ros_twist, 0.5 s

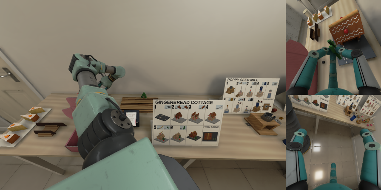R 230 -397 1254, 59 48 -65, 63 -78 0, 142, tips 0 -82 147, 71 41 147, -71 41 147. L 18 783 986, -79 23 -57, 30 95 -3, 2, tips 0 14 146, 6 -4 144, -4 -4 146. Base. Head 62 40. Camera 55 78 1444, 36 67 -64, 88 -47 0

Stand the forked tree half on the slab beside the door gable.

right_twist: {linear: {x: 0.007, y: -0.002, z: -0.002}, angular: {x: 0.00, y: 0.00, z: 0.00}}
right_gripper: {position: 0.142}
right_thumb: {thumb_x: 0.000, thumb_y: 0.000, thumb_z: 0.000}
right_index: {index_x: 0.000, index_y: 0.000, index_z: 0.000}
right_middle: {middle_x: 0.000, middle_y: 0.000, middle_z: 0.000}
left_twist: {linear: {x: 0.005, y: -0.002, z: 0.001}, angular: {x: 0.00, y: 0.00, z: 0.00}}
left_gripper: {position: 0.016}
left_thumb: {thumb_x: 0.000, thumb_y: 0.000, thumb_z: 0.000}
left_index: {index_x: 0.000, index_y: 0.000, index_z: 0.000}
left_middle: {middle_x: 0.000, middle_y: 0.000, middle_z: 0.000}
cmd_vel: {linear: {x: -0.046, y: 0.020}, angular: {z: 0.040}}
head: {pan: 0.00, tilt: 0.00}
